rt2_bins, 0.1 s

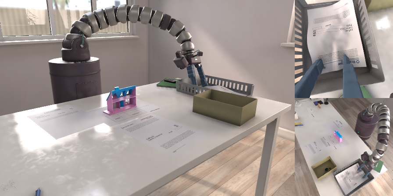R 498 518 22, 38 -7 -92, 0 -100 8, 78. Camera 1324 -534 381, -73 61 -31, 64 77 0

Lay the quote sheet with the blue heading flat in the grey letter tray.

0 128 128 128 128 127 128 71
